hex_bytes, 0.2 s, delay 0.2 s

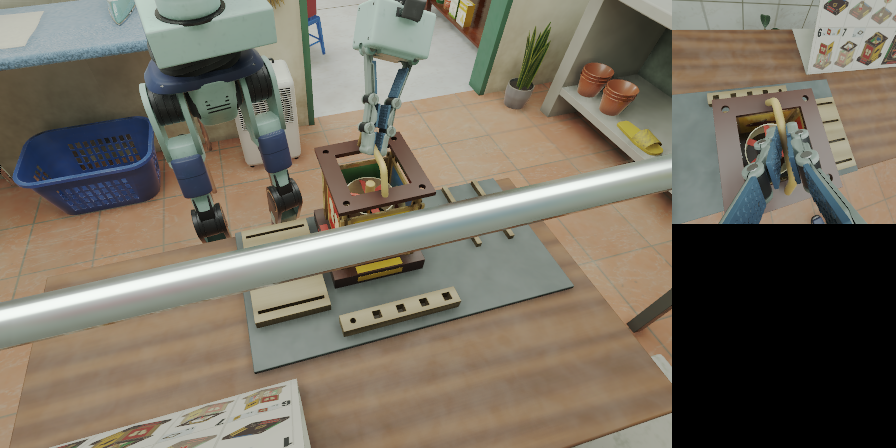R 53 379 468, -16 80 -58, -90 -35 -24, 9. Camera 1434, -1 77 63, 100 1 0

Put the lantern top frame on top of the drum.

800801800800800800FFF
